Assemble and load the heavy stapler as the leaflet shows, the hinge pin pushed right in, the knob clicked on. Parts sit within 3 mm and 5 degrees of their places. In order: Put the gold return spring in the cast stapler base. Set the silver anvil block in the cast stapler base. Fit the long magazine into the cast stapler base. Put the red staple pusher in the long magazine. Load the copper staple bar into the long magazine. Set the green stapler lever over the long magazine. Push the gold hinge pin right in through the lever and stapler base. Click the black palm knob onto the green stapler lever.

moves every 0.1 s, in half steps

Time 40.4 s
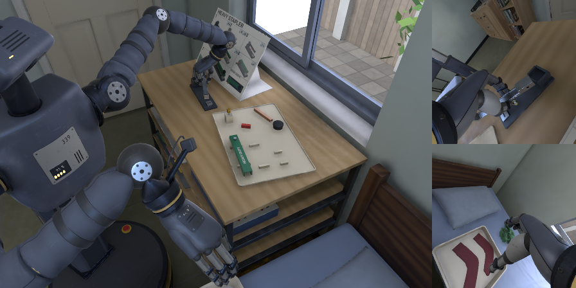C544 R490642328500600500584500446096t515488623i521606624m504606625r487607622l472604602e407626301 L478697562500600500599500515015t516471624i524441625m507441626r490458556l478459551e444613528

L474522545502460501500
L483524532503474499500m498512494r500499499
L491520515500488500500
L496514505500496500500
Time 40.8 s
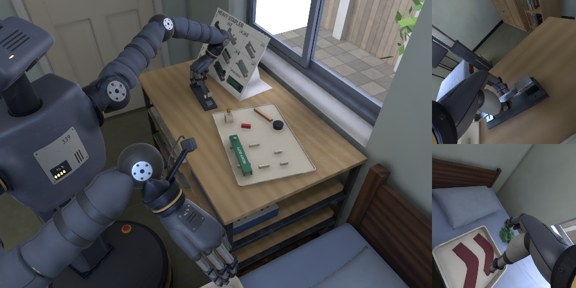C544 R490642328500600500584500446096t515488623i521606624m504606625r487607622l472604602e407626301 L474702569500600500593500536015t516471625i524441625m506442625r490457556l478459551e446620529

hold
hold
hold
hold
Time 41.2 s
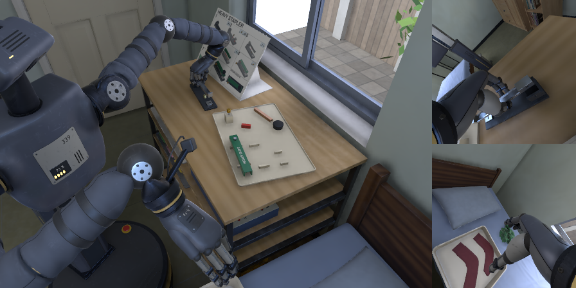C544 R490642328500600500584500446096t515488623i521606624m504606625r487607622l472604602e407626301 L474703569500600500593500536015t516471625i524441625m505442625r490457556l478459551e446621529

hold
L500500500
L501502498498502499500
L501506498498506499500
